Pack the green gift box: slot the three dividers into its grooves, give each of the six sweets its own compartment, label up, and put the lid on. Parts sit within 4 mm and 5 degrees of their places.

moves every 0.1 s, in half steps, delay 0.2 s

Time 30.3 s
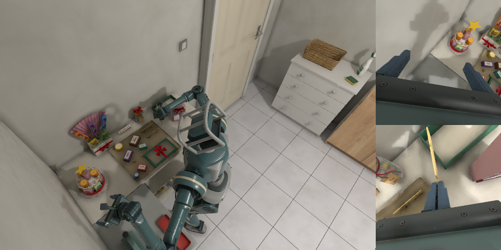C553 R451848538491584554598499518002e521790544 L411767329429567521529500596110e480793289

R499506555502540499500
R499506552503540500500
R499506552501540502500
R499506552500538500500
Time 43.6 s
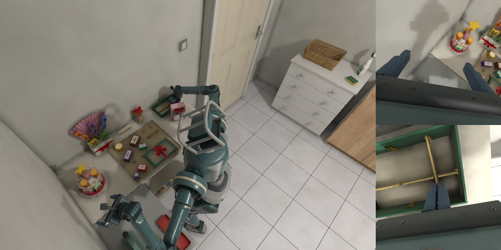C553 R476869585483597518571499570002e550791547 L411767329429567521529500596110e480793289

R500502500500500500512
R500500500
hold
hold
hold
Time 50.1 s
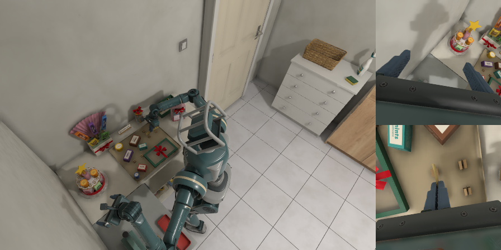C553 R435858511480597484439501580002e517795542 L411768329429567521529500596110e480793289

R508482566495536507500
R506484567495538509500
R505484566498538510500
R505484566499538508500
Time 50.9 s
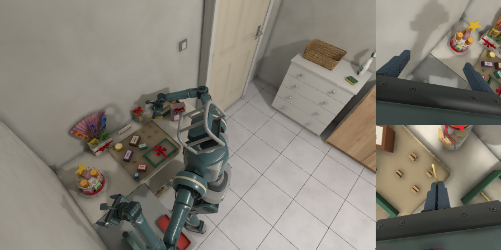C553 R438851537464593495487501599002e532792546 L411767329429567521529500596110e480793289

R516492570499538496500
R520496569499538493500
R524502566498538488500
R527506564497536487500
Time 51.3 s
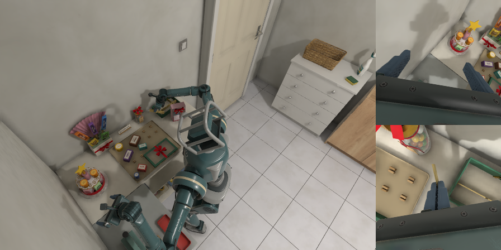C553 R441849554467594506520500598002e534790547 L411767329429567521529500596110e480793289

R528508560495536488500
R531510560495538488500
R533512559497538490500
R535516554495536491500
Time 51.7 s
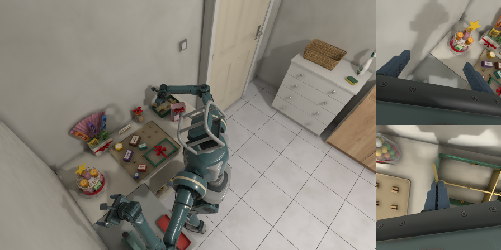C553 R447851567478597511546500589002e532790547 L411767329429567521529500596110e480793289

R534516550496532493500
R529514544496530495500
R518514532497522497500
R512512521499514498500
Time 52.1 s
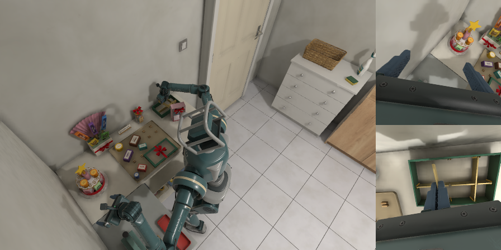C553 R453853577486598513564499577002e532791547 L411767329429567521529500596110e480793289

R506508511500508500500
hold
hold
hold
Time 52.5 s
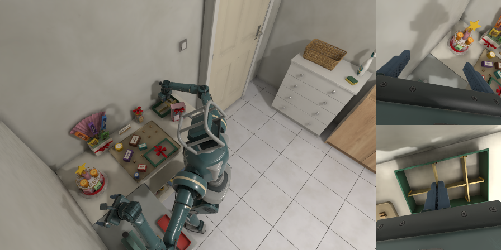C553 R456856581488598513571500570002e532791546 L411767329429567521529500596110e480793289

R499508498
R499514498
R499518498
R497514500
R498512501
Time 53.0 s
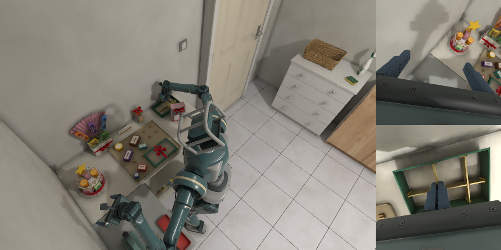C553 R456858581488598513571500570002e531792546 L411767329429567521529500596110e480793289

R498508504504500502500
R500508503507500505500
R500508500509500508500
R502514499
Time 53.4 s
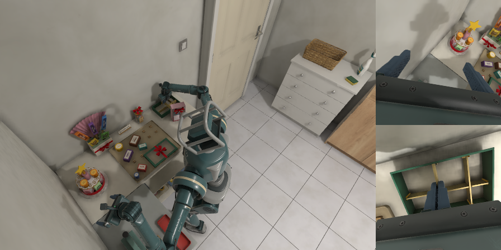C553 R455860581486598516571499570002e532793546 L411767329429567521529500596110e480793289

R500520497503498503500
R502526499
R502530499
R500528500
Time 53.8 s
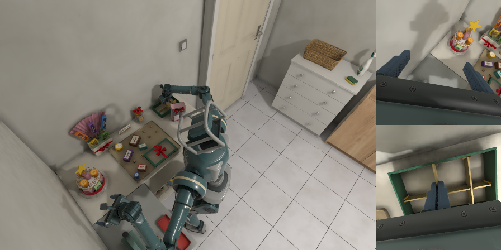C553 R455864581483597519571499571002e534794546 L411767329429567521529500596110e480793289

R500526500
R499516498
hold
hold
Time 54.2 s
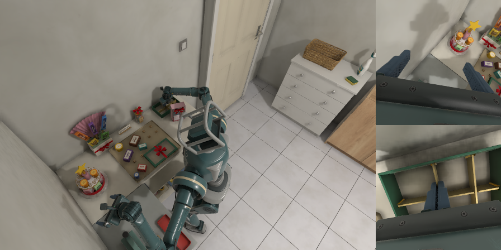C553 R456869581483597518571499571002e533795546 L411767329429567521529500596110e480793289

hold
R498500501498502501512
hold
R500500500500500500500
hold
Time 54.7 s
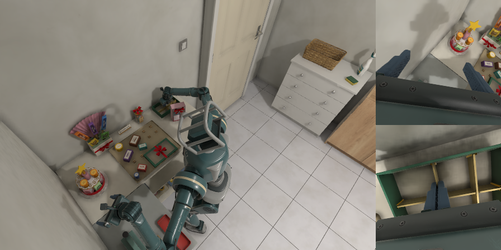C553 R455869581483597518571500570013e532796546 L411768329429567521529500596110e480793289

hold
hold
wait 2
R500484500
R500468500
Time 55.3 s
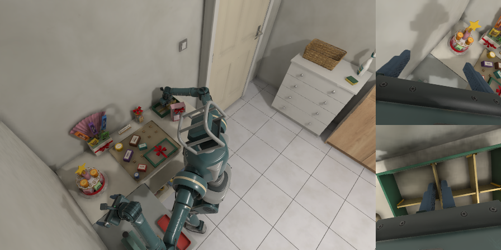C553 R455869581483597518571499570014e533795546 L411767329429567521529500596110e480793289

R497454497
R492450491500500500535e504478502
R478450467
R463456440500500500500
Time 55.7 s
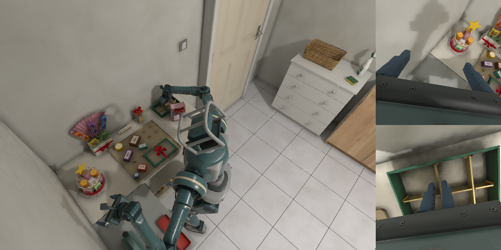C553 R454859579483597518571499570023e534792547 L411767329429567521529500596110e480793289

R454466416501496502500
R451470406503492503500
R451476400506486508500
R451480397510480512500
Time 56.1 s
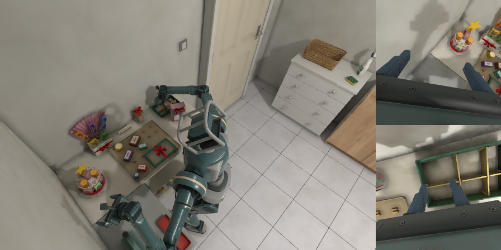C553 R446852564481596519569499572049e530790546 L411768329429567521529500596110e480793289

R453486393515476518500
R456488394516474523500e487500497
R459492394515474524500e487502497
R460492395513474525500e479510494
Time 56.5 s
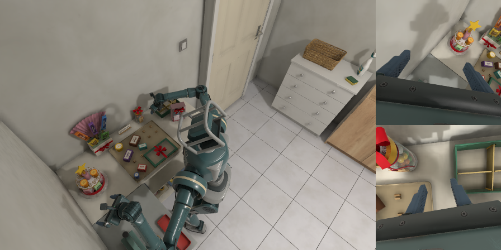C553 R435849539463590525554499584049e527791546 L411768329429567521529500596110e480793289

R462496391513476525500e472514492
R465498389512476524500e464516488
R468500386509474521500e459520485
R471502386506474516500e452520480
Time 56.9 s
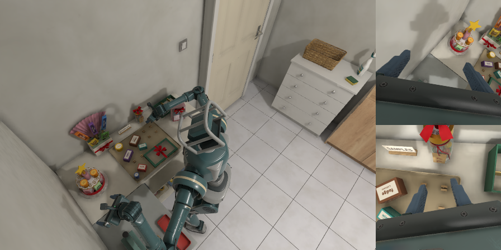C553 R428848519446580525540499591049e521793544 L411768329429567521529500596110e480793289

R473504385503476510500e446522475
R475506385501476504500e443518472
R480508384499474498500e438512466
R484510383498474494500e433506460
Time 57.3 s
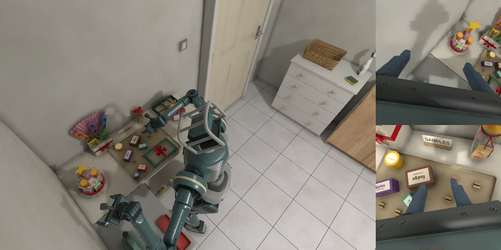C553 R421849491435575514521499598049e510797538 L411767329429567521529500596110e480792289

R486510382498476491500
R487512384498476488500
R490512384500476487500
R493512384500474490500
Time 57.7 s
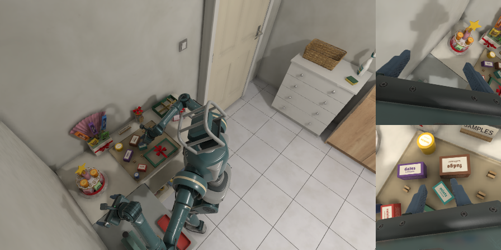C553 R418851466439579502503500600049e495799529 L411768329429567521528500596110e480793289

R491510383499474493500e442502436
R493508384500476497500
R494504383500482500500
R497504386498490501500
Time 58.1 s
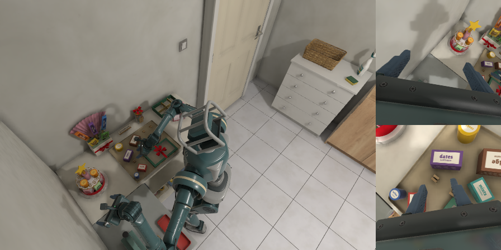C553 R417853441443582492485500599049e483801515 L411767329429567521529500596110e480792289

R498502398
R501500413
R501500435e478500448
R501500457
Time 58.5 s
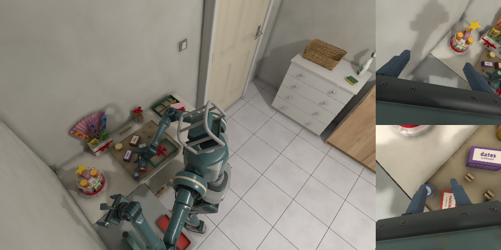C553 R417853422443582490482500598049e474804498 L411768329429567521528500596110e480793289

R499500480
R501500494
hold
hold
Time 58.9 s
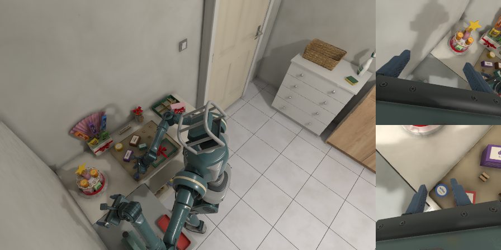C553 R417853417443581490483500598049e472803493 L411767329429567521529500596110e480793289

R498516501
R500530503501498502500
R500536503
R500534503
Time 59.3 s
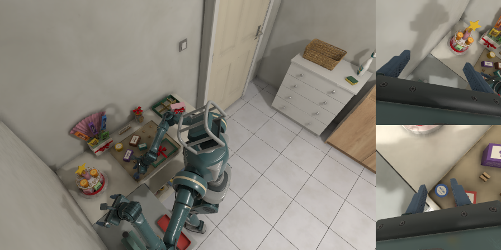C553 R417857417443581489482500598049e473805493 L411767329429567521529500596110e480793289

R500532500
R500528500
R500516500
hold
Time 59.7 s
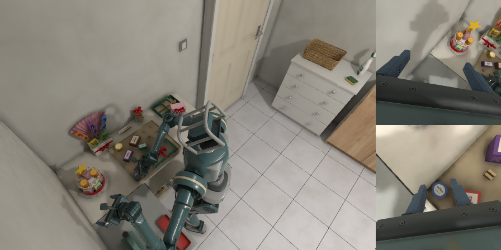C553 R417863417442581490482500598049e474808492 L411767329429567521529500596110e480793289

hold
R500500500500500500483
hold
hold
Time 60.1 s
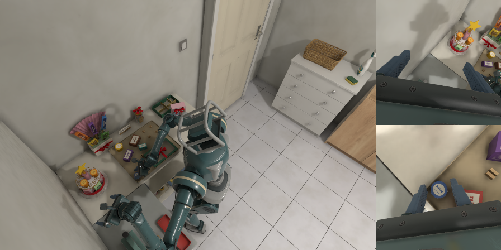C553 R417864417442581490482500598041e474809492 L411767329429567521529500596110e480793289

hold
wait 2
R500484500
R500468500
R504456507
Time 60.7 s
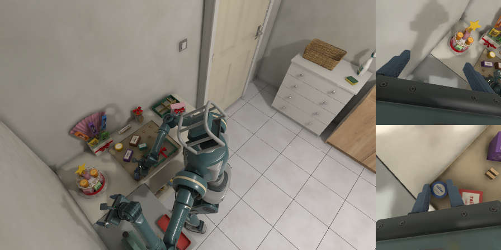C553 R417864417443581490482500598033e474808493 L411767329429567521529500596110e480793289

R510452518
R517454546
R526460575e524470573
R526464598
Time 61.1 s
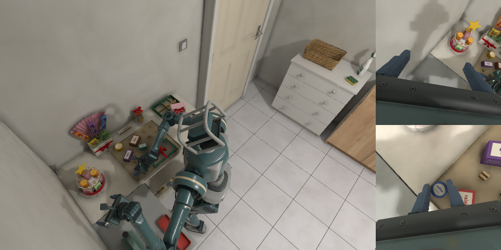C553 R419853422442581489481500598033e474804498 L411768329429567521529500596110e480793289

R524468605
R521472607
R520476608
R518478610500498500500e576470585
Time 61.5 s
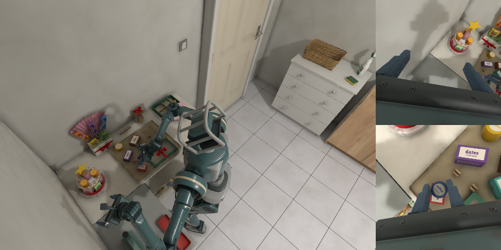C553 R423847440442581489481500598033e485798518 L411767329429567521529500596110e480793289

R518478610500496500500
R516480611500494500500
R515484609500492497500
R514486611502490499500
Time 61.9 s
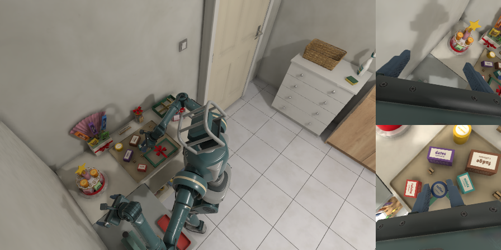C553 R427842464442581488479500598033e502793535 L411768329429567521529500596110e480793289

R514486611500490500500
R515486612500492500500
R515488612500492500500e580482525
R516490611502492499500e572482518
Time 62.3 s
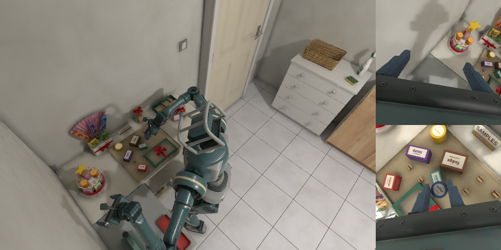C553 R431839490444581483472500596033e521790544 L411767329429567521529500596110e480793289

R516492611502490499500e566486513
R518494612501490502500
R521496613501490502500
R524498610502490499500
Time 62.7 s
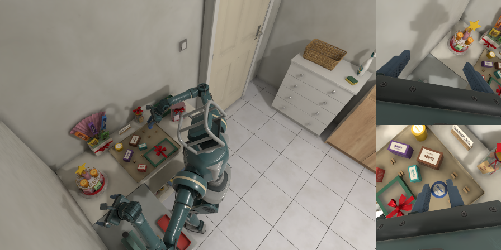C553 R434837511445581480466500594033e536787547 L411768329429567521529500596110e480793289

R524500610502490499500
R526502610500492500500
R530504608500492500500
R534504607501490502500
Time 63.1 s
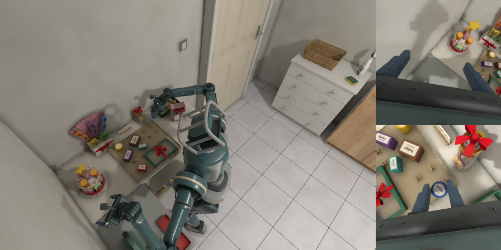C553 R440837537447581476459501591033e543787548 L411768329429567521529500596110e480793289

R540510605503490500500
R546512602502490499500
R550516599502492499500
R555520595500494500500
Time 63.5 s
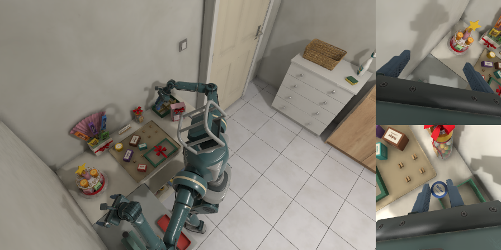C553 R447838557448581473454500589033e546788548 L411767329429567521529500596110e480793289

R565524589
R575528578
R583534569
R582536549
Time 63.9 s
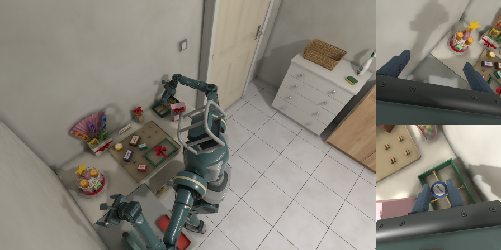C553 R459842577449581470451501587033e547789547 L411767329429567521529500596110e480793289

R574532533
R557526515
R539520507
R518512500
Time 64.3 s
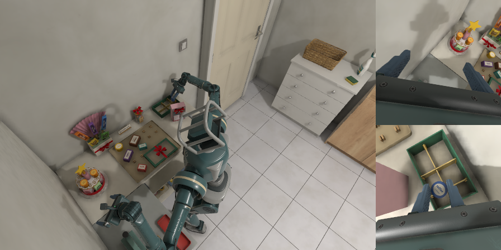C553 R476849586449581471451500587033e553790547 L411767329429567521529500596110e480793289

hold
R499500498500498500500
hold
hold
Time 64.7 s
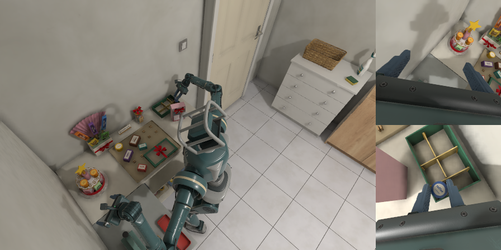C553 R479851586449581471451500587033e554790547 L411767329429567521529500596110e480793289

R497508500
R496518498
R497526497
R502526499
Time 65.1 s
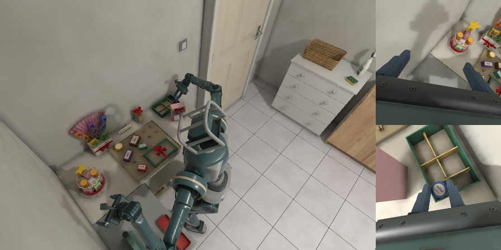C553 R479853586449581470450500587033e554790547 L411767329429567521529500596110e480793289

R501524502497500500500e486502501
R498522501494500499500
R495518504492500496500
R498518504488500492500
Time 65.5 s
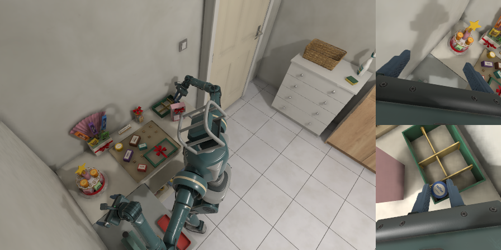C553 R479857586449581469450502587033e551791547 L411767329429567521529500596110e480793289

R497516505487500490500
R498516504488500492500
R498514504489500493500
R500512503491500495500
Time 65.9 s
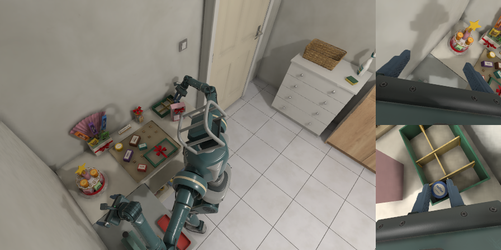C553 R478861587454580462450512586033e541796547 L411767329429567521529500596110e480793289

hold
hold
hold
hold
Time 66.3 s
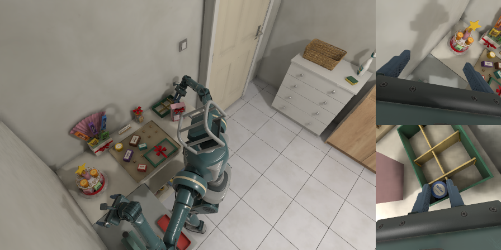C553 R478863587456579458451518585033e534798546 L411768329429567521529500596110e480793289

R497500500500500500504
hold
R500500500
hold
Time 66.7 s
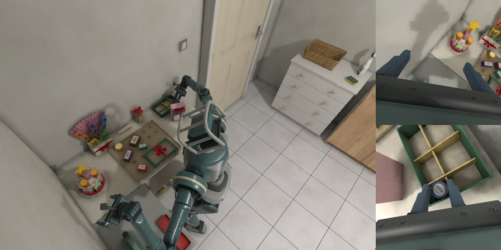C553 R478863587456579458451518585037e534798546 L411767329429567521529500596110e480793289

hold
hold
R500486500
R497468500
R484452493
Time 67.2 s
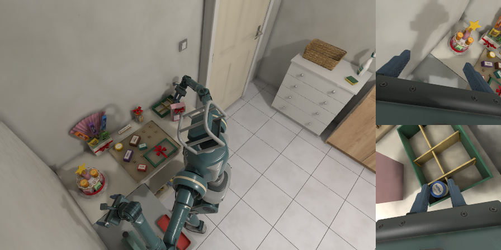C553 R478862587456579458451518585037e535798546 L411767329429567521529500596110e480793289

R464444485500500500520
R439446470
R419450455
R413456439
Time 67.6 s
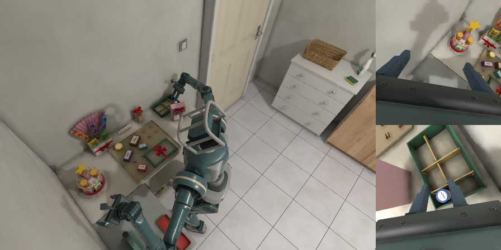C553 R469850583456580458451518585053e537793547 L411767329429567521529500596110e480793289

R417462428
R425470422500498500500
R431476414501494502500
R438482406501488504500
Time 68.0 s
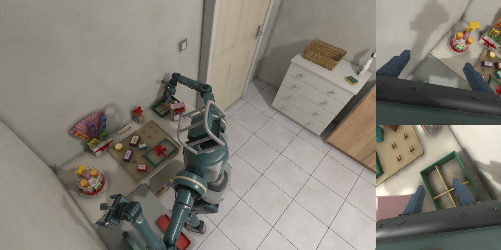C553 R452843567457580458450517585057e536790547 L411767329429567521529500596110e480793289

R446484400501480504500
R453488396501476504500e477494498
R458492392504476505500e477492498
R462498391504476505500e476494496
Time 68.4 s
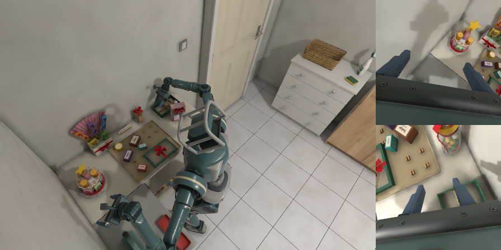C553 R441840549460579454439515578057e533789547 L411767329429567521529500596110e480793289

R464500390502476506500
R466504390501476504500
R466504390501476504500
R466506390501476504500
